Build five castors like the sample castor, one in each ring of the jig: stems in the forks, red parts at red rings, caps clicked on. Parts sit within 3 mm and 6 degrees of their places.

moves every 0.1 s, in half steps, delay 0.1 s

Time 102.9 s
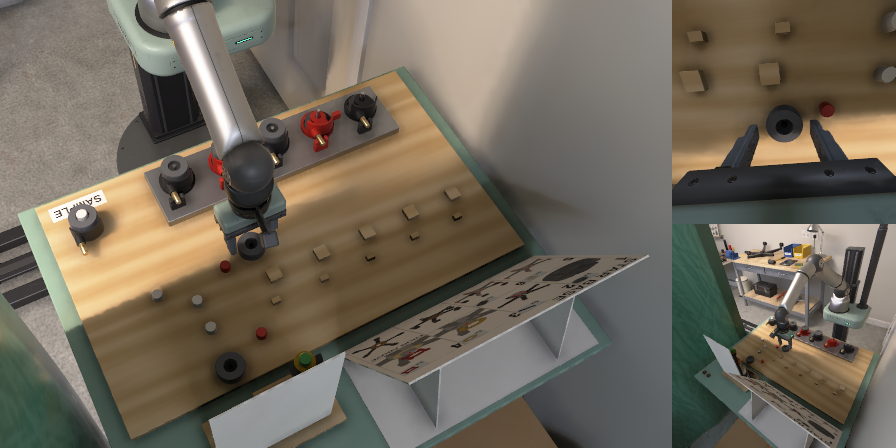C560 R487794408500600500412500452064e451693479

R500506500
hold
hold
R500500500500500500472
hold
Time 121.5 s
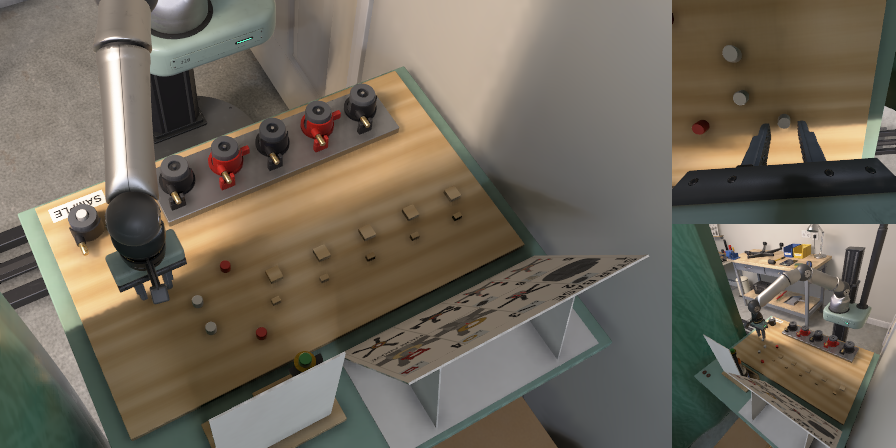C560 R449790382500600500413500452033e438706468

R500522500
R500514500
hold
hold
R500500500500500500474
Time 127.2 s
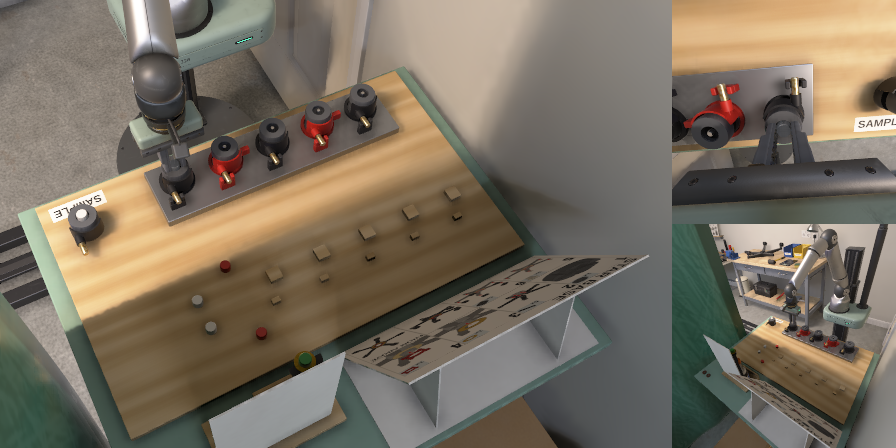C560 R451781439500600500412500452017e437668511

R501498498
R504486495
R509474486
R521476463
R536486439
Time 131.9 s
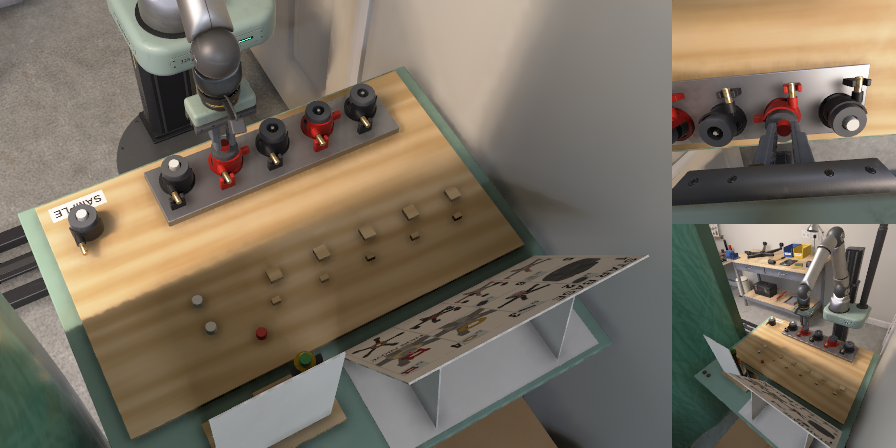C560 R473777450500600500412500452017e444666518

R500502506
hold
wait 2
R500504500
R499506502
R499508502
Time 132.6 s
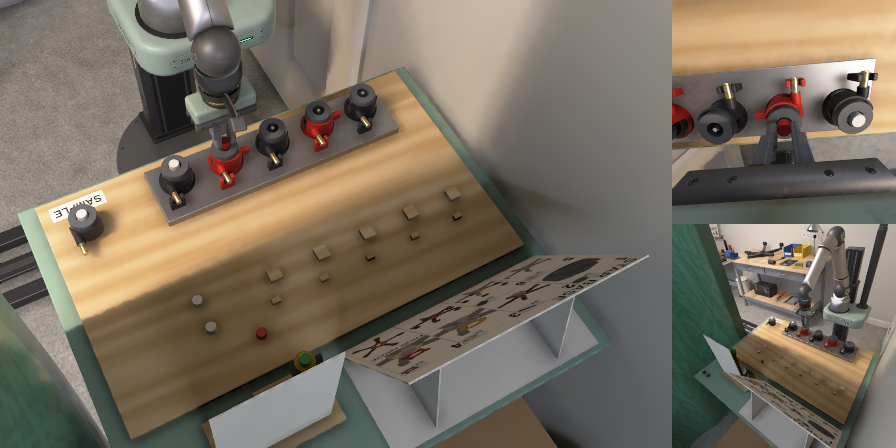C560 R473778451500600500412500452017e444666518

R500508500
R500510500
R500510500
R500508500
R500508500
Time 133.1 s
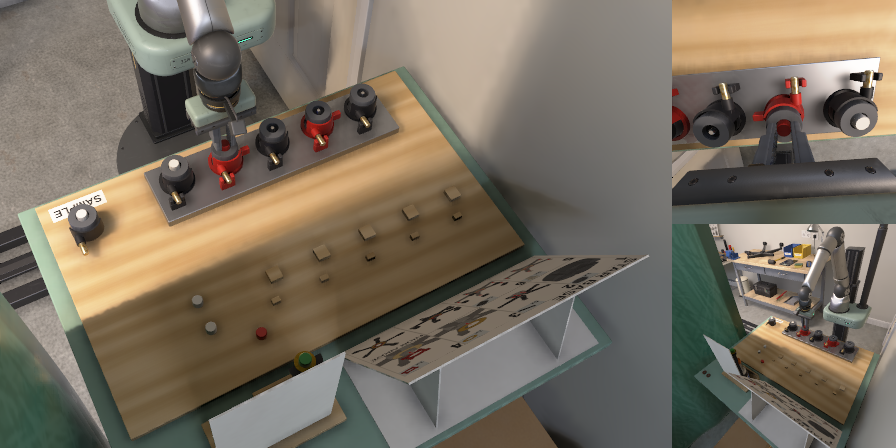C560 R473780451500600500412500452017e444666517

R500510500
R500514500
R500518500
R500522500
hold
hold
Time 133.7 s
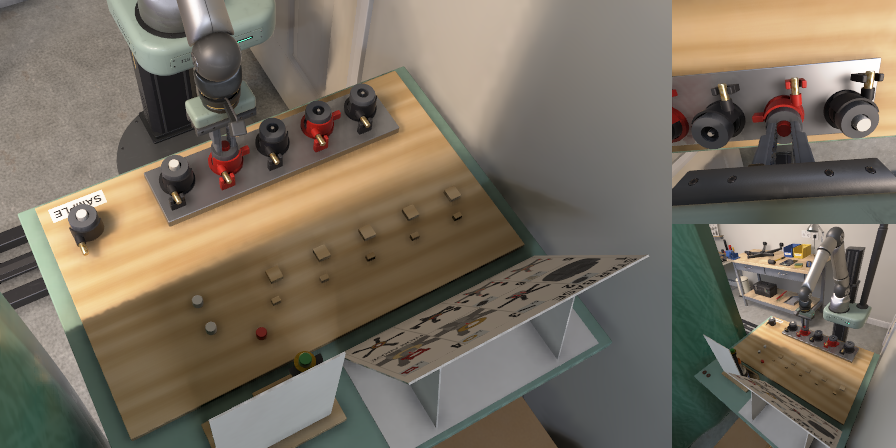C560 R473781451500600500412500452017e444666516

R502514501
R500508500
R500504500
R500500500
R500498500
hold
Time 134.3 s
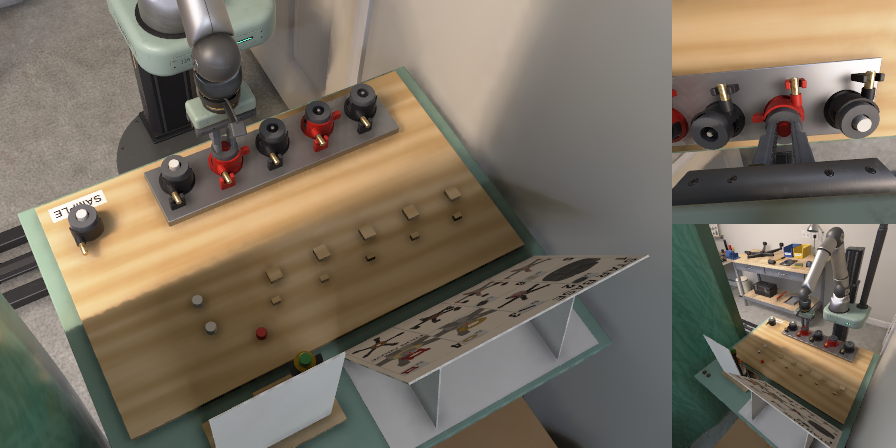C560 R473781451500600500412500452017e444666516

R500498500
hold
R500498500500500500516
hold
R500500500
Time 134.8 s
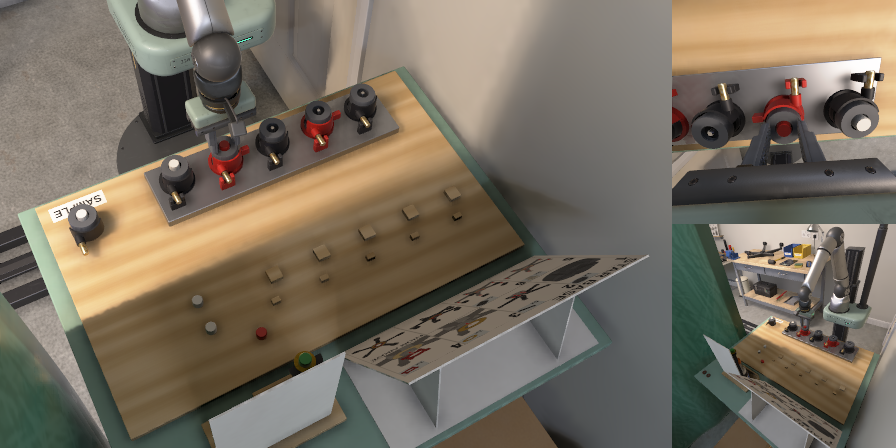C560 R473781451500600500412500452033e444666516

R501492496
R501480490
R496476468
R492482438
R491492417
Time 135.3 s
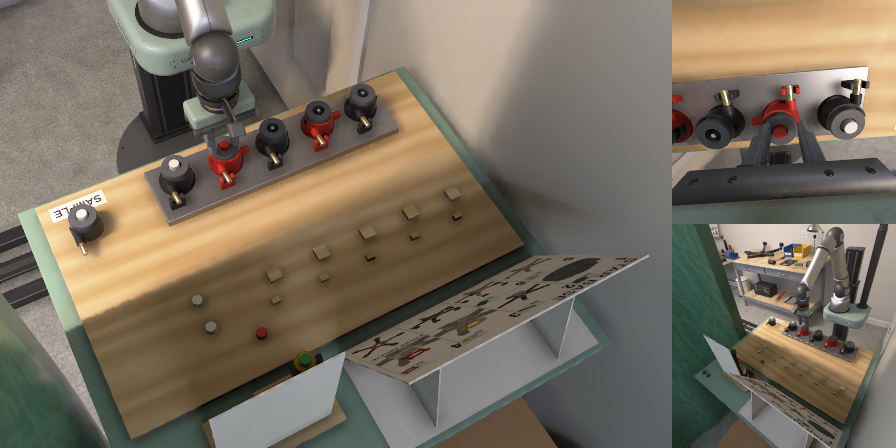C560 R472777446500600500413500452033e444666516

R490496406
R490498400
R490500400
R490502400
R488502399
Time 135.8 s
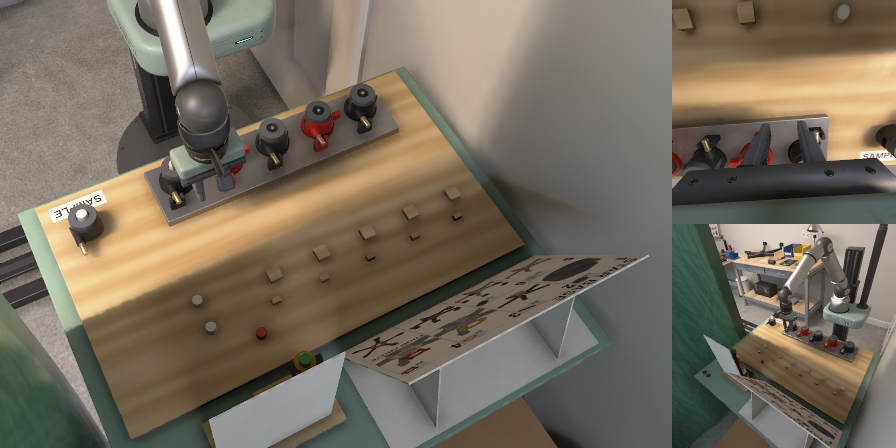C560 R470776417500600501412500452033e444678494

R488504399
R490506400
R491514401
R490524403
R491536417
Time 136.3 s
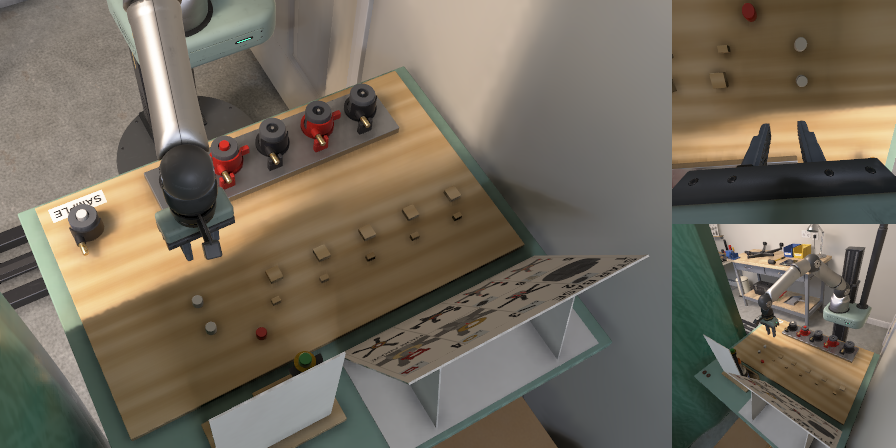C560 R467779389500600501412500452033e446698474

R493546437
R497544461
R500536482
R501522496
hold
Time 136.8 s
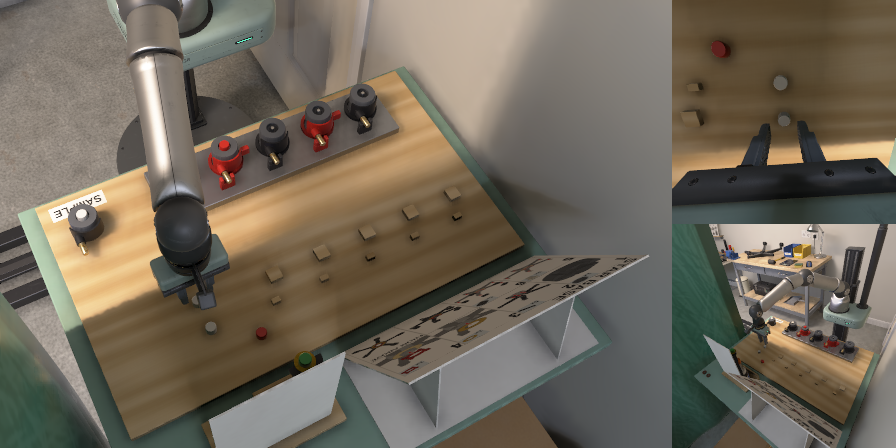C560 R466789380500600500413500452033e447711466

R500502500
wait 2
R500508500
R499522502
R499530502
R499528502500502500500
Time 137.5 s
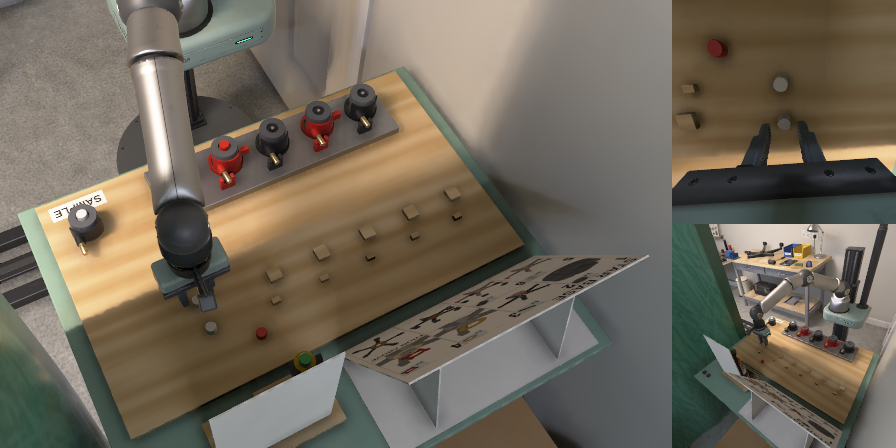C560 R466791380500600500413500452033e447711466

R500520500
hold
R500502500
R500500500500500500474
R500500500
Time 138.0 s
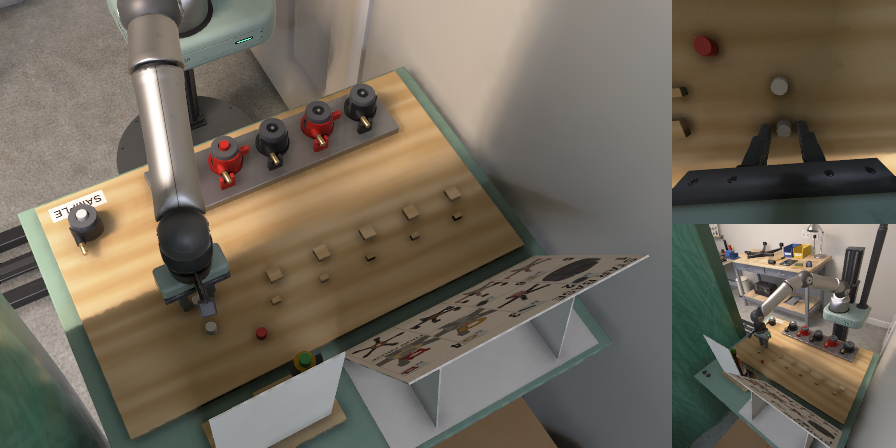C560 R466796380500600500412500452033e447712465

hold
hold
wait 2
R502476501
R503450505e493478512
R509430523
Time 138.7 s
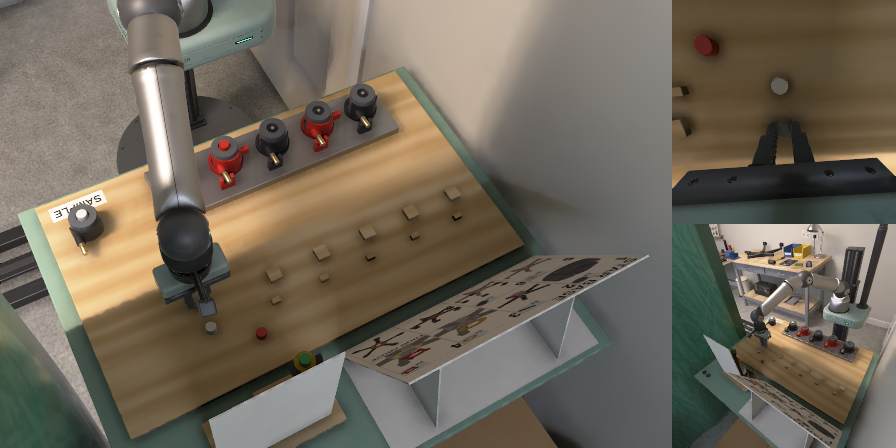C560 R466792380500600500412500452017e446710466

R514426546
R523434569
R530454585
R535474595
R535486598
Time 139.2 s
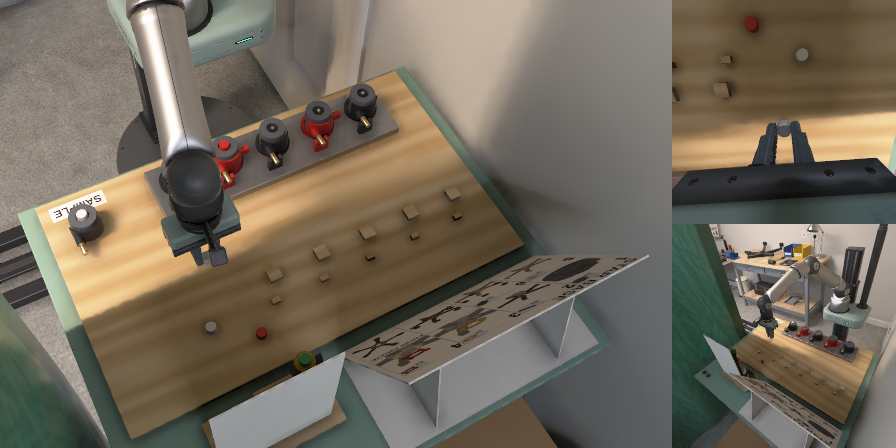C560 R472776397500600500412500452017e447689482

R534494599
R534498599
R536500601
R536500601
R536500601
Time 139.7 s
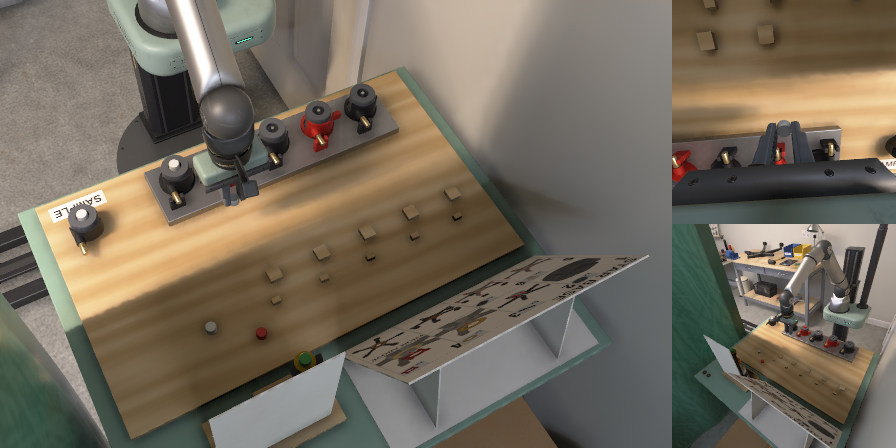C560 R480775422500600500412500452017e448677497

R535500598
R535500598
R533502598
R532506589
R528506576
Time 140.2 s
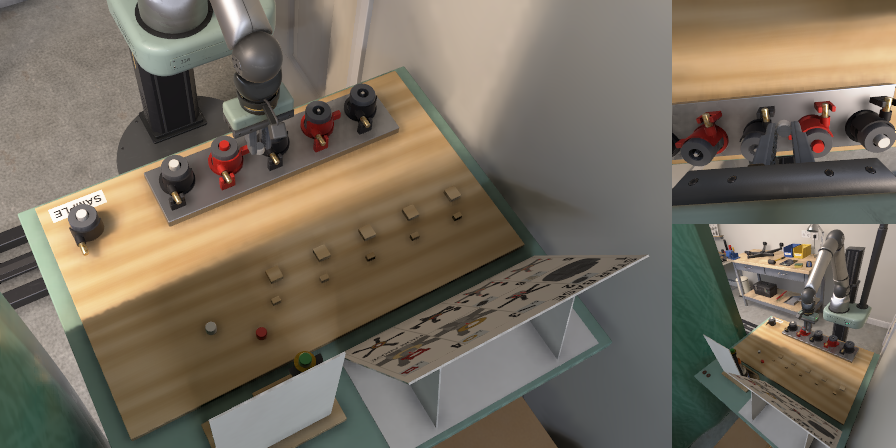C560 R490775450500600500412500452017e449668514

R520508554
R513510534
R506508515
hold
hold
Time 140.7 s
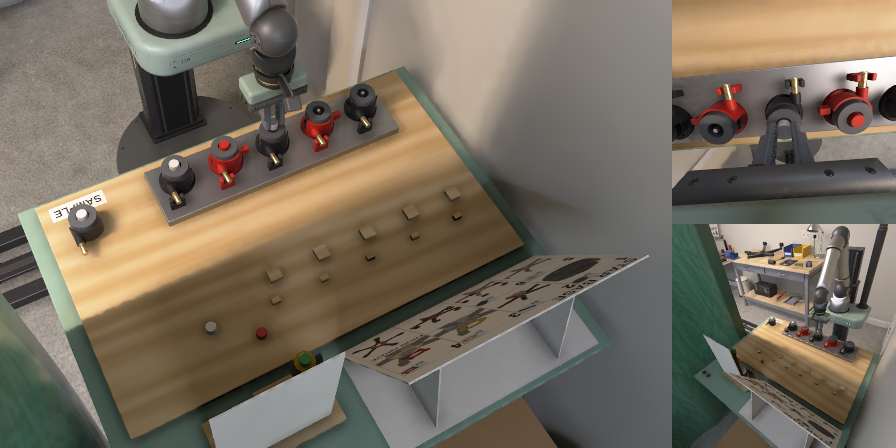C560 R495778463500600500412500452017e450665521

hold
R499504502
R499506502
R500508500
R500510500
R500510500
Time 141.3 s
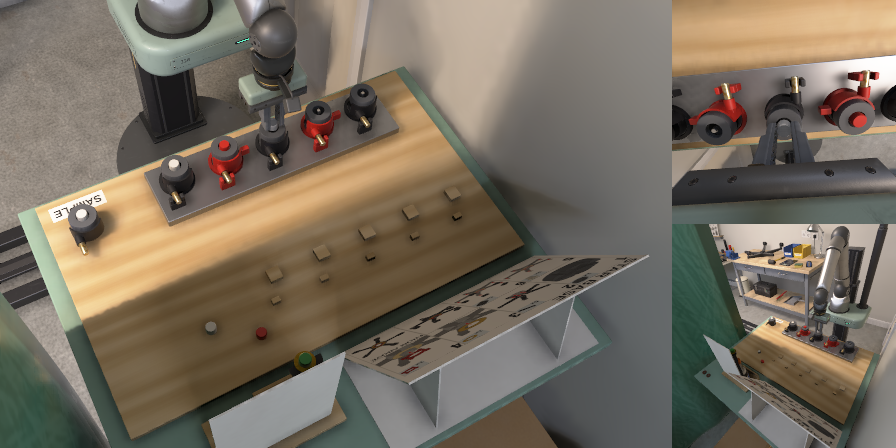C560 R494779463500600500412500452017e450666520

R500508500
R500508500
R500508500
R500512500
R500514500
